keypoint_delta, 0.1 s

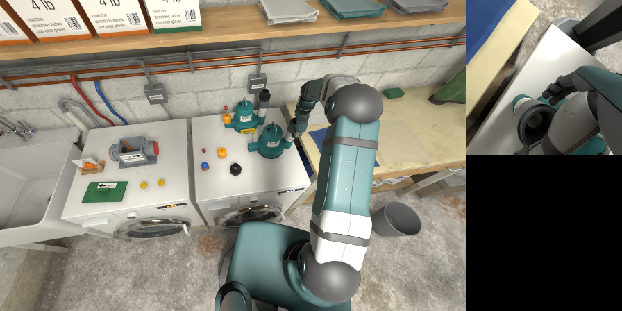R 314 695 616, 0 80 60, 0 60 -80, 83, tips 16 -2 124, 21 96 125, 4 96 125. Base. Head 15 58. Camera 879, 0 85 53, 100 0 0

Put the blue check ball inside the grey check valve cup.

R500495500500498504500503497t500499500i500500500m500500500 B500500500 E499500
